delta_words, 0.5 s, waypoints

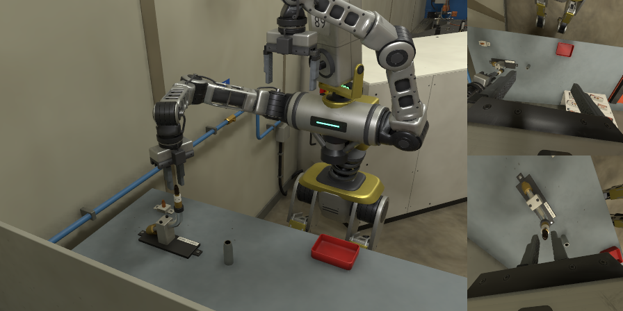R -186 586 971, 0 100 0, 77 0 64, 24. L 128 304 970, 0 100 0, 82 0 -57, 110. Base. Camera 821, -2 46 89, 100 4 0

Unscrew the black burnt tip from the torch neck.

R down 18 cw 8 L right 0
